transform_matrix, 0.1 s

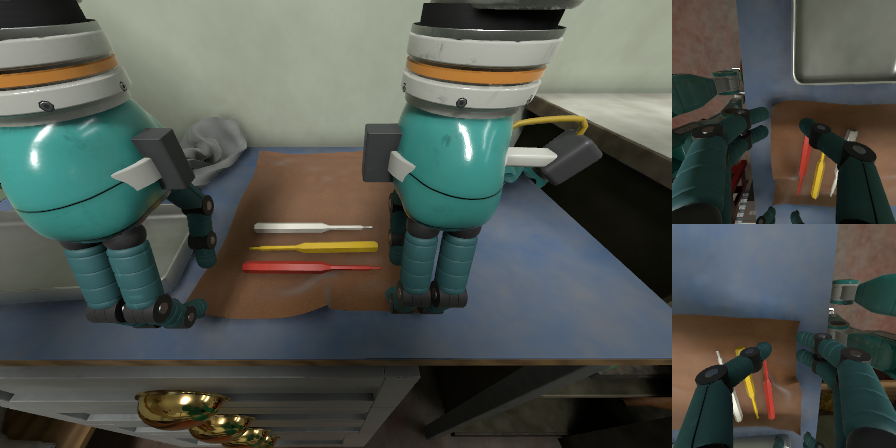R 323 -63 865, 0 0 -100, -100 0 0, 26, tips 0 -22 146, 12 21 146, -12 21 147. L 316 129 866, 1 -1 -100, 100 0 1, 34, tips 0 26 146, 12 -25 146, -12 -25 146. Base. Head 0 43. Camera 191 0 1048, 73 0 -68, 0 -100 0
right matrix: 0.003 -1.000 0.000 0.323 -1.000 -0.003 -0.001 -0.063 0.001 0.000 -1.000 0.865; gripper: 0.026; thumb: 0.000 -0.022 0.146; index: 0.012 0.021 0.146; middle: -0.012 0.021 0.147
left matrix: 0.002 1.000 0.014 0.316 1.000 -0.002 -0.005 0.129 -0.005 0.014 -1.000 0.866; gripper: 0.034; thumb: 0.000 0.026 0.146; index: 0.012 -0.025 0.146; middle: -0.012 -0.025 0.146
base: 0.000 0.000 0.000
head: -0.001 0.749

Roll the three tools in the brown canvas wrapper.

right matrix: 0.003 -1.000 0.000 0.322 -1.000 -0.003 -0.001 -0.062 0.001 0.000 -1.000 0.860; gripper: 0.034; thumb: 0.000 -0.026 0.146; index: 0.012 0.025 0.146; middle: -0.012 0.025 0.147
left matrix: 0.003 1.000 0.012 0.315 1.000 -0.003 -0.004 0.129 -0.004 0.012 -1.000 0.861; gripper: 0.033
